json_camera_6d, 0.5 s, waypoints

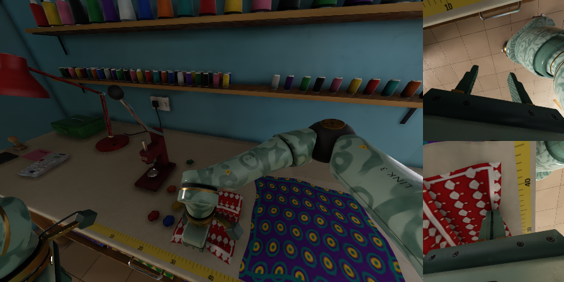R -24 271 393, 0 85 53, -30 51 -81, 2. L -277 297 266, 1 88 47, 73 31 -61, 59. Base. Head -12 32. Camera 592, 0 -85 -53
{"right": {"position": [-0.024, 0.271, 0.393], "rotation": [0.953, 0.164, -0.256, -0.303, 0.509, -0.806], "gripper": 0.002}, "left": {"position": [-0.277, 0.297, 0.266], "rotation": [0.683, -0.354, 0.639, 0.731, 0.314, -0.606], "gripper": 0.059}, "base": [0.000, 0.000, 0.000], "head": [-0.211, 0.558]}

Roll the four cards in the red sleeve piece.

{"right": {"position": [-0.023, 0.273, 0.397], "rotation": [0.954, 0.160, -0.253, -0.300, 0.507, -0.808], "gripper": 0.006}, "left": {"position": [-0.278, 0.296, 0.266], "rotation": [0.683, -0.353, 0.640, 0.731, 0.314, -0.606], "gripper": 0.059}, "base": [0.000, 0.000, 0.000], "head": [-0.220, 0.560]}
